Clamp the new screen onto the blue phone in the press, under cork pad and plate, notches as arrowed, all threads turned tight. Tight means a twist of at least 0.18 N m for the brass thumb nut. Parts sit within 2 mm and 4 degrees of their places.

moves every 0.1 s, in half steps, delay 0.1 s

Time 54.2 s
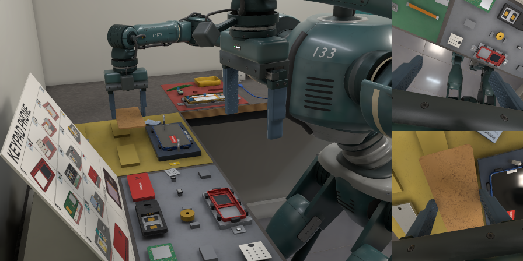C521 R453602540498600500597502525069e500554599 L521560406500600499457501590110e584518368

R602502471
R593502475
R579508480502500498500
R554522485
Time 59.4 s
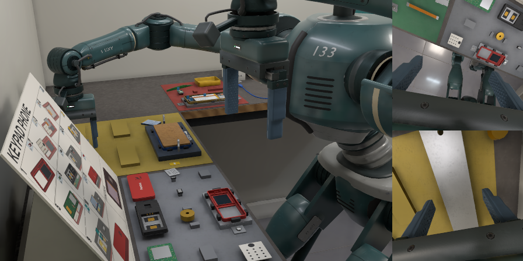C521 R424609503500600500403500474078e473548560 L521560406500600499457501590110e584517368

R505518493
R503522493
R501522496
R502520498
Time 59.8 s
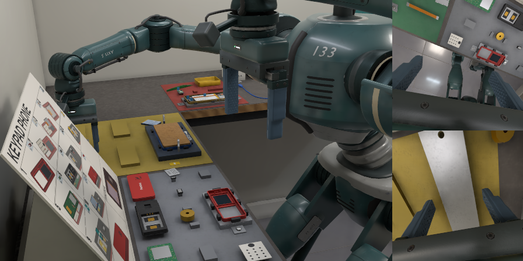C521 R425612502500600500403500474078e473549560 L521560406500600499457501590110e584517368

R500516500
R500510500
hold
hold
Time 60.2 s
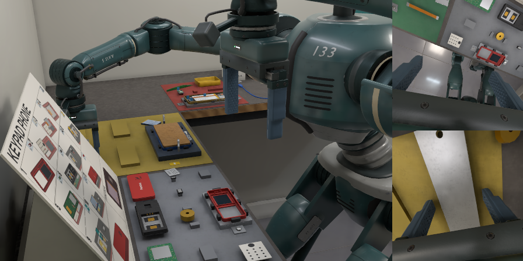C521 R425615502500600500403500474078e472551559 L521560406500600499457501590110e584517368

R500500500500500500469
hold
hold
hold
hold
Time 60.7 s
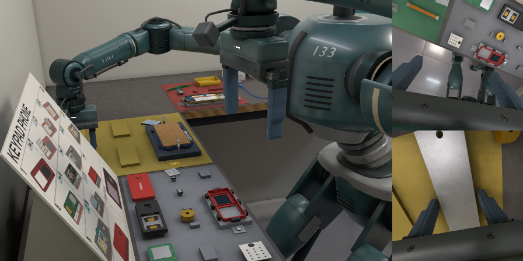C521 R425615502500600500403500474060e472551559 L521560406500600499457501590110e584517368

hold
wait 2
R500480500
R505460503
R523438512
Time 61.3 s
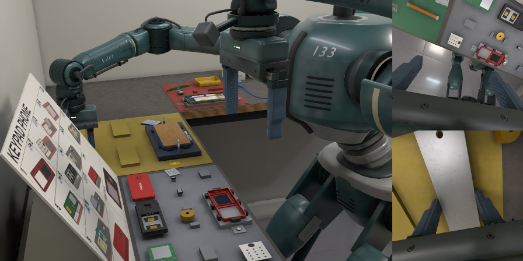C521 R425614502500600500403500474056e473551559 L521560406500600499457501590110e584517368

R546432523
R571448536
R591476545
R600494551
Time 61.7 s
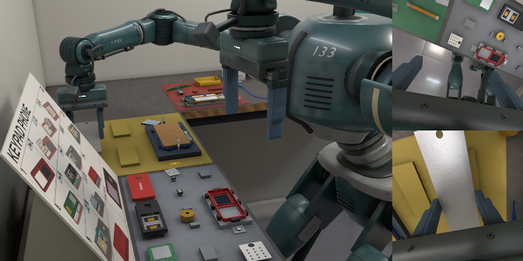C521 R433602506499600500403499474056e476546568 L521560406500600499457501590110e584517368

R603498552500502498500e549504580
R605500552
R602500550
R600498551
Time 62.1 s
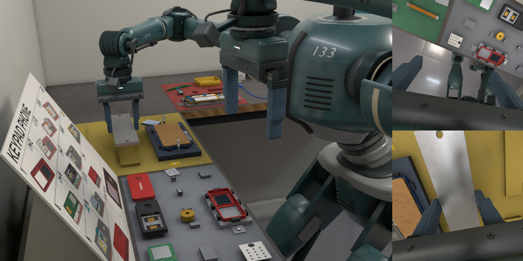C521 R454602517499600499403499475056e486547585 L521560406500600499457501590110e584517368

R598498549
R587498543
R571500536
R548506523
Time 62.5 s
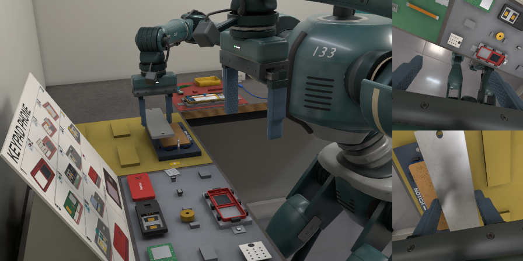C521 R473602526499600499403499475056e499552598 L521560406500600499457501590110e584517368

R525512511
R509510504
R502504502
hold
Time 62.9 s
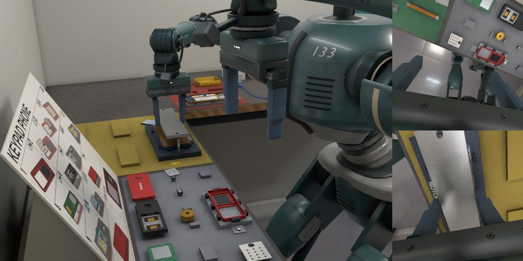C521 R480604530500600500403500475056e503554601 L521560406500600499457501590110e584517368

hold
R500502500
R502506500
R502508500500498500500
R502510500
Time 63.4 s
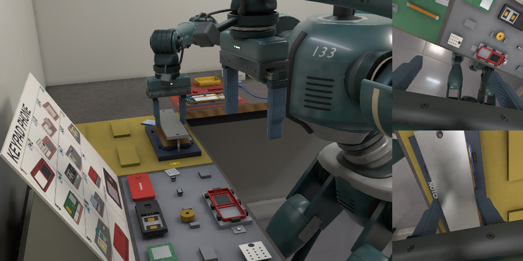C521 R480605530500600500403500475056e504554601 L521560406500600499457501590110e584517368

R500510500
R500510500
R500510500
R500510500
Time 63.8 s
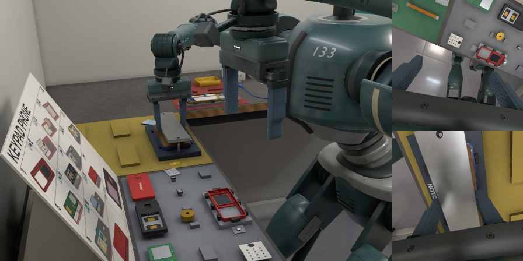C521 R480607530500600499403500474056e504555601 L521560406500600499457501590110e584517368

R500510500
R500510500
R500510500
R500510500
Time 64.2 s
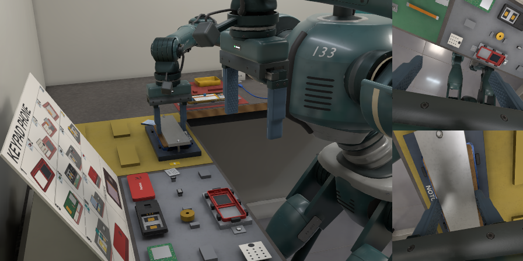C521 R480610530500600499403500474056e504555601 L521560406500600499457501590110e584517368

R500506500
R500502500
hold
hold
R500502500500500500514
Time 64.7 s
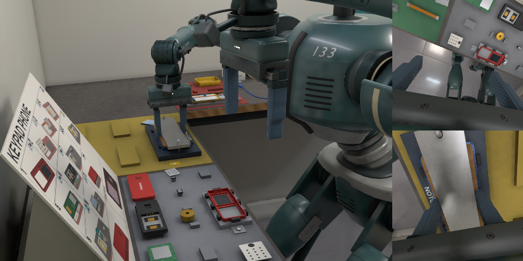C521 R480611530500600500403500474056e504555601 L521560406500600499457501590110e584517368

hold
hold
hold
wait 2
R500484500
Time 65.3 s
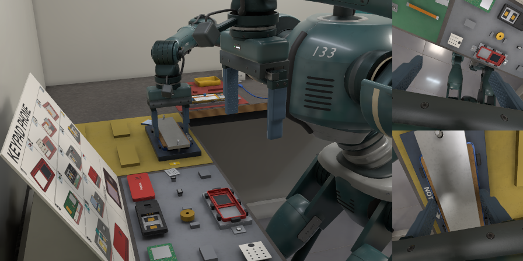C521 R480611530500600500403499474070e504555601 L521560406500600499457501590110e584517368

R500464498 L502500498
R501442487500494500500 L503500495
R503436473500482500500 L505500493
R507452445500448500500e450462457 L506500489
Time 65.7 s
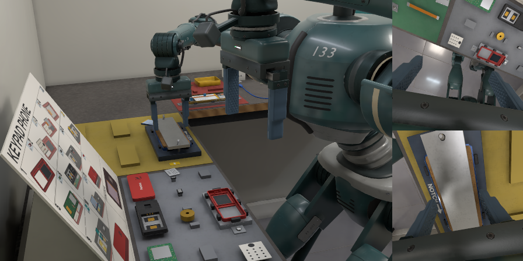C521 R480604529500600500404499473070e503554601 L521560406500600499457501590110e584518367

R511474422500414500500 L505500487
R511490406500396500500 L507500486
R513498397500392500500 L507500486
R513500393498392500500 L507500484
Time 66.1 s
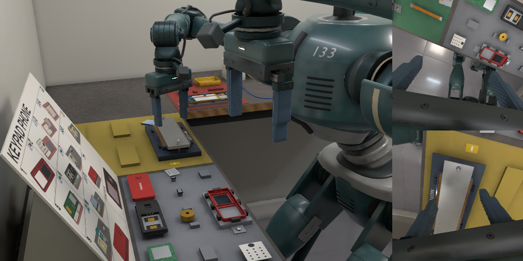C521 R482597514500600500430500428070e490546589 L522560403500600499457501590110e586519367

R513502395498394500480e441474394 L509500482
R513502395498392500500 L509500482
R513500393498392500500 L510500482
R513500395498394500500 L509500482
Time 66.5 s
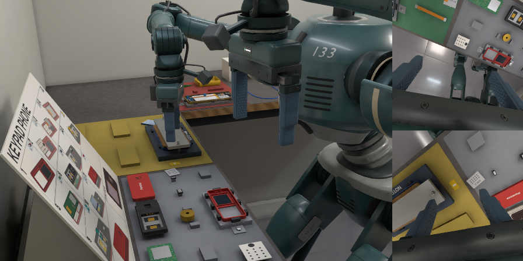C521 R485598492500600500501500400070e477541567 L524560400500600499457501590110e589521365

R513500395498394500500 L508500480
R511500396498394500500e484500393 L508500480
R511500394498394500500e492500393 L509500482
R513500393498392500500e500504392 L509500484
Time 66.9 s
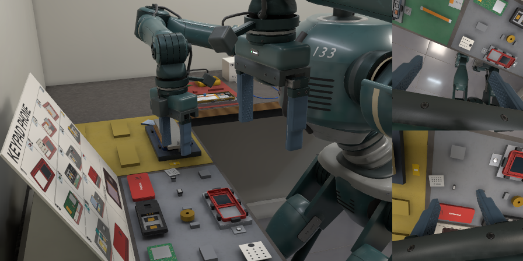C521 R487598470500600500570500428056e471541543 L526560396500600499457501590110e592523364

R513500395498394500500 L509500486
R510504402498398500500 L507500486
R508508412498408500500 L505500487
R506520438498434500500 L504500489
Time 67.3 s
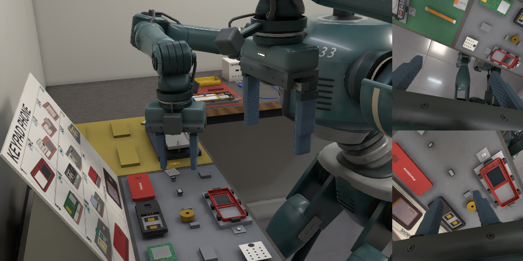C521 R490598448500600501600500496050e472543521 L528560393500600499457501590110e594524363

R504532460498458500500 L504500491
R500536482498482500500 L503500495
R501528494 L502500498
R500516500
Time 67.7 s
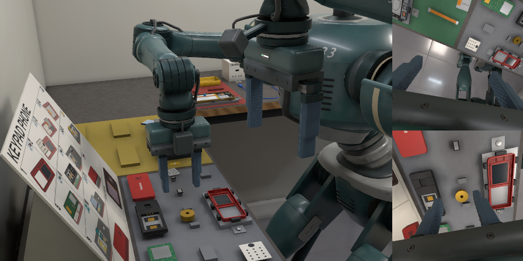C521 R491603438500600500595500530050e474547512 L528560391500600499457501590110e595525363

hold
hold
hold
R506510489
R514522479
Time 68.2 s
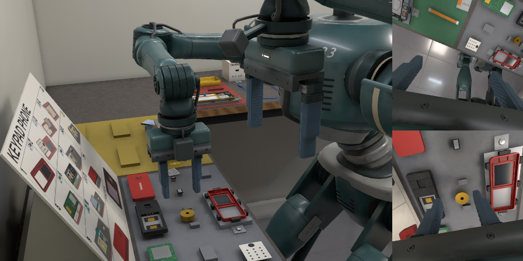C521 R491605438500600500595500530050e474548512 L529560391500600499456501590110e595525363

R514528479
R509528486
R505528495500502500500 L500500500
R504528497
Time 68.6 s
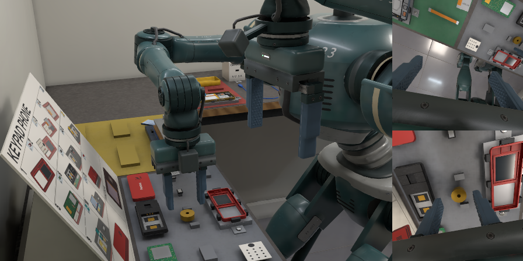C521 R493610435500600500596500529050e475551508 L529560391500600499456501590110e595525363

R500526500
R498524500
hold
R500504500
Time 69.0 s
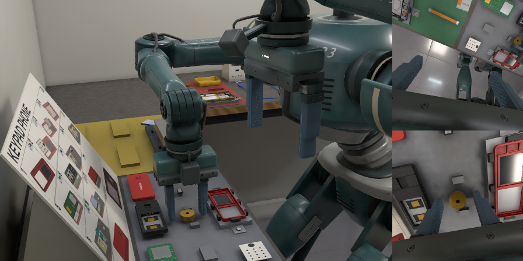C521 R494616434500600500596500529050e475554507 L529560391500600499457501590110e595525363

hold
R500500500500500500467
hold
hold
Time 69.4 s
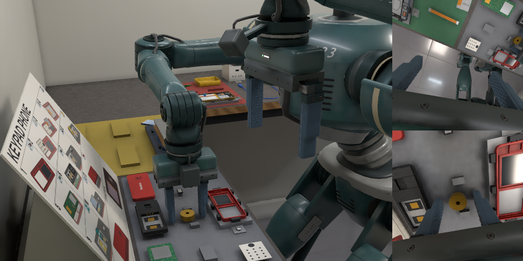C521 R494617434500600500596500529045e475554507 L529560391500600499456501590110e595525363

hold
hold
hold
hold
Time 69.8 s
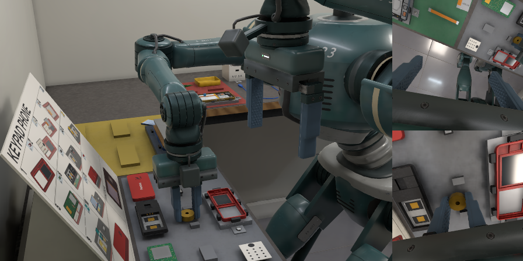C521 R494617434500600500596500529025e475554507 L529560391500600499456501590110e595525363

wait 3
R500480500
R500460500
R499436504
R499426516500492500500
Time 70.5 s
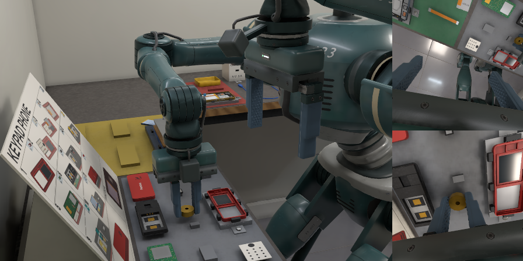C521 R494613434500600500596500529025e475552507 L529560391500600499456501590110e595525363

R496438542500460500500
R492462569500424500500
R488484590500400500500
R488494600500392500500e479504596
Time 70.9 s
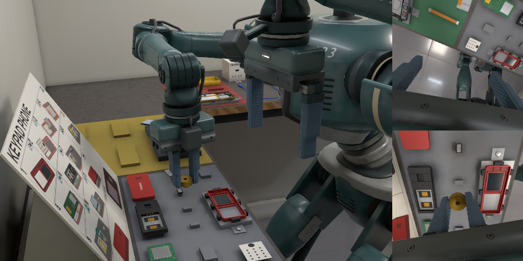C521 R493601442499600499584501554025e473547515 L529560391500600499456501590110e595525363

R489500606500390500500e485508603
R489502606502390500500e491508606
R490502608502390500500e499510606
R489500606502390500500e507512611
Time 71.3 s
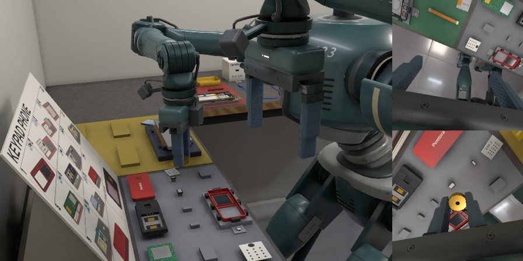C521 R490600464499600499522501597025e469548536 L529560391500600499456501590110e595525363

R489500606500390500500e516516609
R487502607500390500500e525518613
R489500604500392500500e535516609
R488500600502394500500e542512604
